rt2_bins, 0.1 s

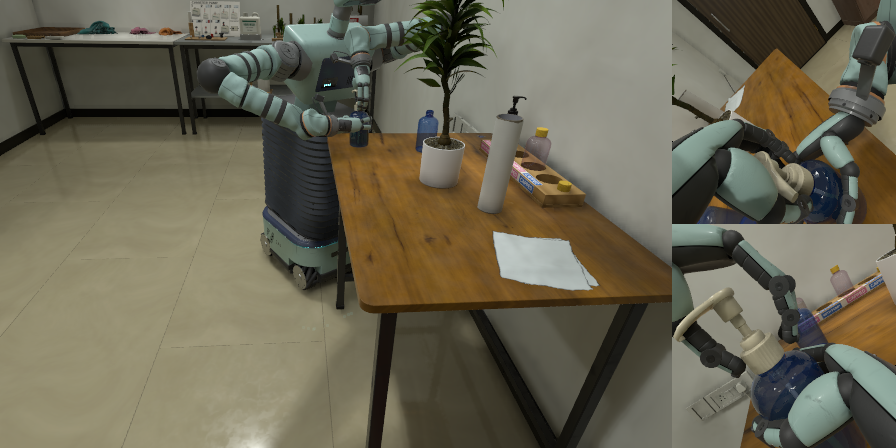R 422 -104 799, -48 85 -20, 87 49 0, 32, tips 18 16 102, 27 62 103, 5 61 106. L 434 -123 857, 1 -1 -100, -91 40 -1, 33, tips 13 -17 104, 21 -63 105, 6 -62 105. Base. Camera 1445 -952 1180, -70 52 -49, 59 81 2

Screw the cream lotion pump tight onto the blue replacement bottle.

0 128 128 128 128 128 128 199 128 128 128 128 127 127 128 128 128 128 128 128 128 128 128 151 128 128 128 128 128 128 128 128 128 128 128 128
